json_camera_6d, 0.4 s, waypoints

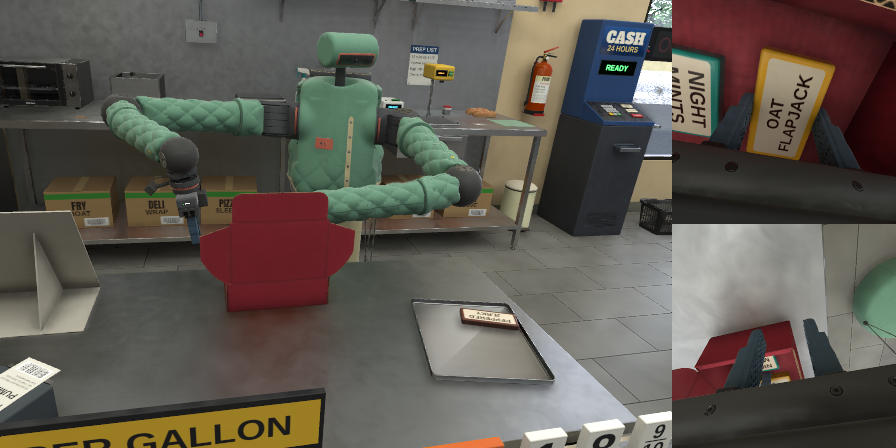R -355 28 1228, 7 91 41, -24 -38 89, 40. L -117 161 1255, -7 93 37, 97 -3 25, 58. Base. Camera 1445, 6 -92 -38
{"right": {"position": [-0.355, 0.028, 1.228], "rotation": [-0.968, 0.162, -0.191, -0.239, -0.380, 0.893], "gripper": 0.040}, "left": {"position": [-0.117, 0.161, 1.255], "rotation": [-0.247, -0.378, 0.892, 0.967, -0.034, 0.253], "gripper": 0.058}, "base": [0.000, 0.000, 0.000]}

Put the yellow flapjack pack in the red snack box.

{"right": {"position": [-0.355, 0.028, 1.228], "rotation": [-0.968, 0.162, -0.190, -0.239, -0.381, 0.893], "gripper": 0.040}, "left": {"position": [-0.116, 0.160, 1.254], "rotation": [-0.247, -0.378, 0.892, 0.967, -0.034, 0.254], "gripper": 0.074}, "base": [0.000, 0.000, 0.000]}
